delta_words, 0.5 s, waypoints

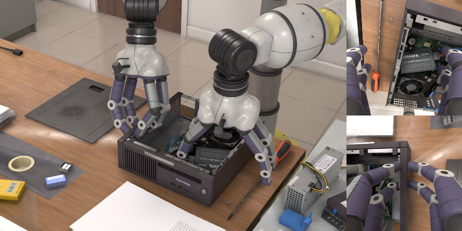R -75 849 1222, -1 93 -37, -84 19 51, 10, tips 29 -18 233, 29 18 233, -29 21 233, -29 -6 232. L 160 877 1116, 4 100 7, -94 1 34, 202, tips 30 115 235, 29 -115 234, -29 -116 235, -29 115 234. Camera 930, 1 55 84, 100 -2 0

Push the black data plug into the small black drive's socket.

R up 3 near 1 tipnear 1 tipright 1 close 10t500535480i500461479m500463481r500524489 L right 4 down 4 near 2 tipaway 0 close 1t500501499i500500500m500500500r500500500
